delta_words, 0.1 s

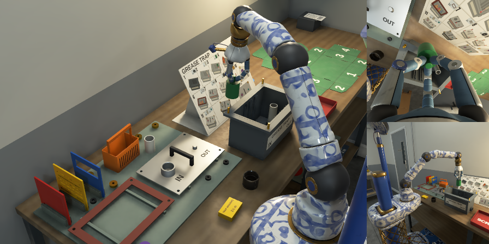R 181 780 1361, -5 99 12, 61 -6 79, 10, tips 0 -12 146, 11 7 146, -12 7 146. Base. Camera 1057, 0 59 81, 100 1 0

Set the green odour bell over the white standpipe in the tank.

R right 50 away 20 tipaway 0 close 10t500516491i481489488m519489487 B500500500
